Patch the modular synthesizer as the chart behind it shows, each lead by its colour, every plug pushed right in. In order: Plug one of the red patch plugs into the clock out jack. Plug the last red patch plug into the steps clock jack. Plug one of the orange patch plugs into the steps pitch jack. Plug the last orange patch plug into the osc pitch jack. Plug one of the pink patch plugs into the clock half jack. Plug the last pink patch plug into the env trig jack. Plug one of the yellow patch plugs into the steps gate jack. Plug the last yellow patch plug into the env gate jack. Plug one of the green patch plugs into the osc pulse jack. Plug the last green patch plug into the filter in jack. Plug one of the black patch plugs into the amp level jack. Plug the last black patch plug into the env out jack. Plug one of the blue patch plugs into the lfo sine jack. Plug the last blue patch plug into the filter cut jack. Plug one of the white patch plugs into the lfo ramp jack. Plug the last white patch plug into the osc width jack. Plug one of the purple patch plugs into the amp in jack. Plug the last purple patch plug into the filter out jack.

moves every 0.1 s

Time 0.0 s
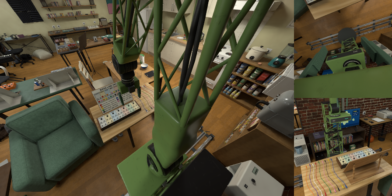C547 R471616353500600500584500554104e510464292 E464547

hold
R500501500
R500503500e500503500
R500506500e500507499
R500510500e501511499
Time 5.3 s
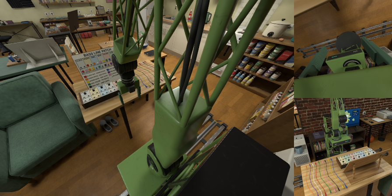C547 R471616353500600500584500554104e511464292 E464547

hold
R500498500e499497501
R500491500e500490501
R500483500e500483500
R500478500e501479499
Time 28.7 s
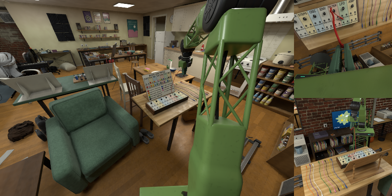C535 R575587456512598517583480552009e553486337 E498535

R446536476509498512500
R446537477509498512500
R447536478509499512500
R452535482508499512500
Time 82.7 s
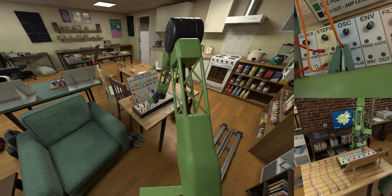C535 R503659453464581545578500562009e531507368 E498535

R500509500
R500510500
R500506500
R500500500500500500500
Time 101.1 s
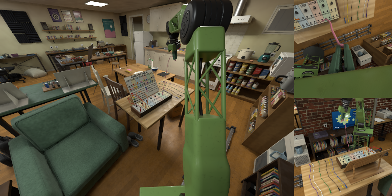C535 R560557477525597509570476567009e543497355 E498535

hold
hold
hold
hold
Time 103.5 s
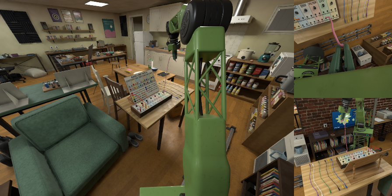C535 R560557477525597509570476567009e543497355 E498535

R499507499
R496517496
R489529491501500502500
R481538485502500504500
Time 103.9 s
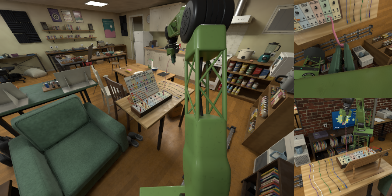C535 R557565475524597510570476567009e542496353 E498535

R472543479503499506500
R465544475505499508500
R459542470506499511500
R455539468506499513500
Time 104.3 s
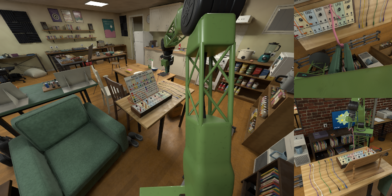C535 R540586463510598518572480566009e539489343 E498535

R453537467507499514500
R452538468507499514500
R452538468507499514500
R453539471507498514500
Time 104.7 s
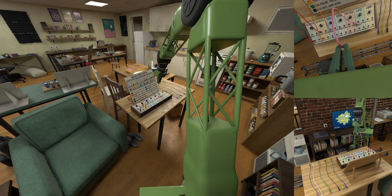C535 R519603449491595528575488565009e535484333 E498535

R459534475506498513500
R465530479505499511500
R468527482505499510500
R475522485504499508500
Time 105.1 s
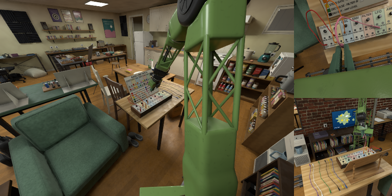C535 R504616440476590536575494566009e532483331 E498535

R483518489503499506500
R485516490503499505500
R485516490502499505500
R486515490502500505500
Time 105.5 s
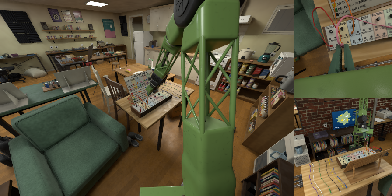C535 R497624436469587539575497566009e530484332 E498535

R488517490502500504500
R491518488502499504500
R493518488502499503500
R493518489502500503500
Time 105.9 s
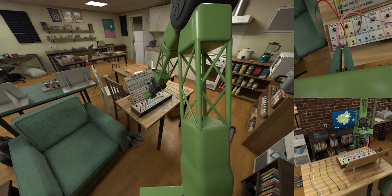C535 R494630431465584541575498567009e529486335 E498535

R493519488501500503500
R498525487501500502500
R502529487501500502500
R503533488
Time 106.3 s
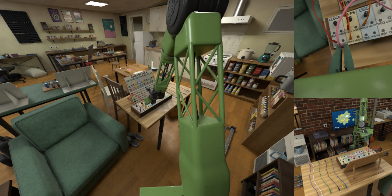C535 R493643425462582543575500566009e527489341 E498535

R500535494
R494534503
R488525512
R484512517
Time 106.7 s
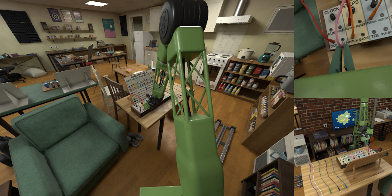C535 R490655427462582543575500566009e524497353 E498535

R486503515
R491501510
R496500505
hold
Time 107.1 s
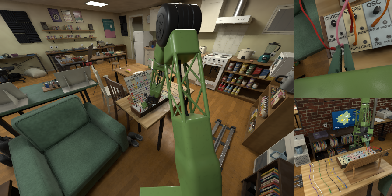C535 R486656431462582543575500566009e521499356 E498535

hold
hold
hold
hold
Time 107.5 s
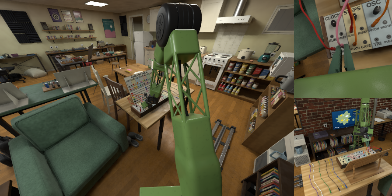C535 R486656431462582543575500566009e521499356 E498535

hold
hold
hold
R500501500
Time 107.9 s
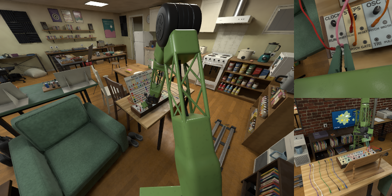C535 R486656431462582543575500566009e521499356 E498535

R500503500
R500505500
R500506500
R500505500
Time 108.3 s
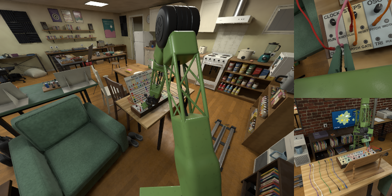C535 R486658431462582543575500566009e521500358 E498535

R500505500
R500507500
R500508500
R500507500
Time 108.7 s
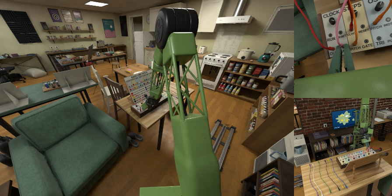C535 R486659431461581543575500566009e520501360 E498535

R500508500
R500508500
R499504500
R500501500
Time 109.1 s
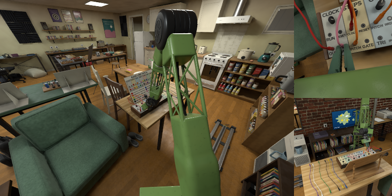C535 R486660431461581543575500566009e520502360 E498535

hold
hold
R500501500500500500510
hold
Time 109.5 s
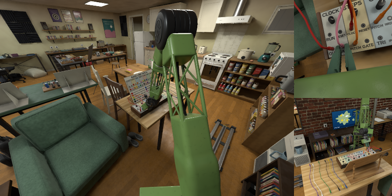C535 R486660431461582543575500566017e520502360 E498535

hold
hold
R500498499
R502494497
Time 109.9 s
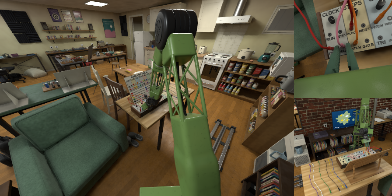C535 R486660431461582543575500566019e520502360 E498535

R506488494500499499500
R512478489
R515473487499499498503
R514478492498498496500
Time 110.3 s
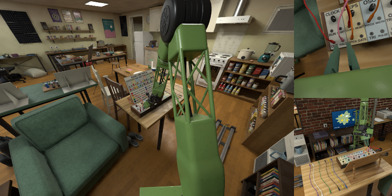C535 R491651427463583542574499568022e524495351 E498535

R511487499498496494500
R511490502498496493500
R511491502498496494500
R508496504498496494500
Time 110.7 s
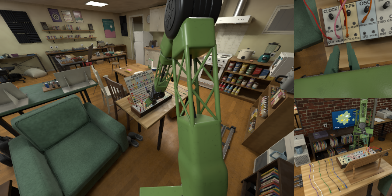C535 R496647427468587538570495572022e527492346 E498535

R506500507498496494500
R504501507498496494500
R506500508498497494500
R505500507498497494500
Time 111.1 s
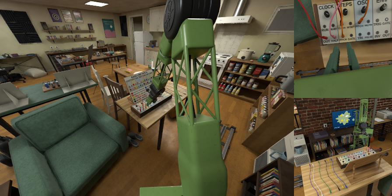C535 R498646430474591533565491576022e526492347 E498535

R505501507498496494500
R505501507498496494500
R506501508499496494500
R506500509499496493500
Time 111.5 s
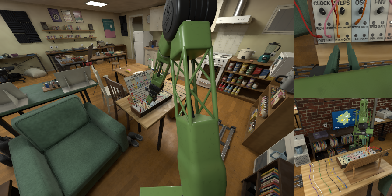C535 R501647434481594529559487580022e526493348 E498535

R507501510498496492500
R507501510497495492500
R508501510497495492500
R508500510498496492500
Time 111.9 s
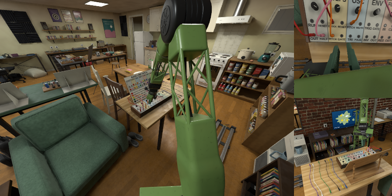C535 R504647438490597524551484585022e524495351 E498535

R507501511498495491500
R510501515497493488500
R514501521495491484500
R517501525495489481500
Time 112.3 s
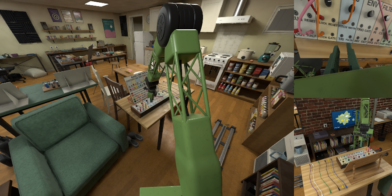C535 R509647446507598518537481591022e522499356 E498535

R520500530494487479500
R522499533493485476500
R523499535493485475500
R522498535493485474500
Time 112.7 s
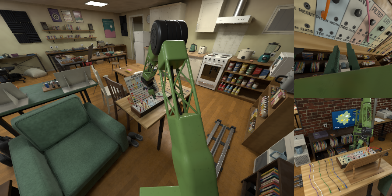C535 R519647460537592513509483598022e516508368 E498535

R522498536493485474500
R520497536493485475500
R519496533493486477500
R517497529494487479500
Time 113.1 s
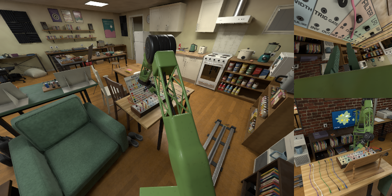C535 R527645473561578514486493599022e511520379 E498535

R512498521496490484500
R507499513498494490500
R503499505
R501501501
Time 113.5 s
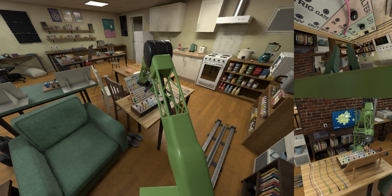C535 R531645480571568517476500597022e508526384 E498535

hold
hold
R506504503500501498503
R514509507501503496500
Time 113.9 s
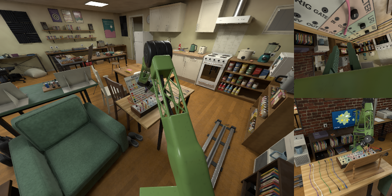C535 R533646481573566517477500597025e509527385 E498535

R522518513501505493500
R527522515502506491500
R522526513501504493500
R514523507501502496500
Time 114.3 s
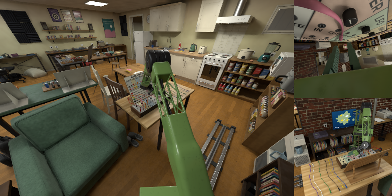C535 R542655486580559512484501599025e510538395 E498535

R506516502501501498500
R502511501
hold
R500502500
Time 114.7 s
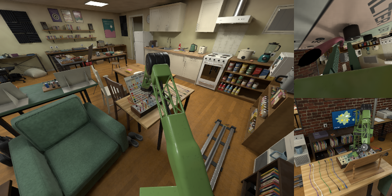C535 R543659486581558512485500599025e510542398 E498535

hold
hold
R499502499500500500496
R498503499500500500475
hold
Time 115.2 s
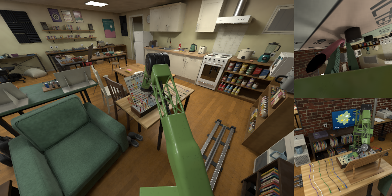C535 R543660486581558512485500599014e510542398 E498535

hold
hold
hold
hold
